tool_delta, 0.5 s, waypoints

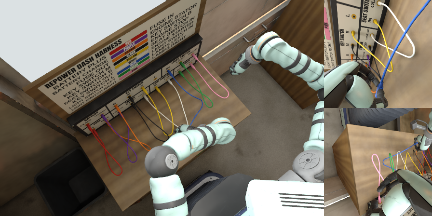R 289 910 483, -9 76 64, -54 50 -67, 10, tips 14 23 90, 15 56 92, 6 36 62. L 67 1003 187, -38 82 -43, 78 4 -62, 1, tips 14 -28 90, 16 -47 92, 6 -36 54. Base. Camera 1075, 0 95 31, 100 0 0

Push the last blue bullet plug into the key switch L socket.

R500500501500500500501t501500500i500500500m500500500 L516463469524502552499t503482490i504516490m500500500 B500500500
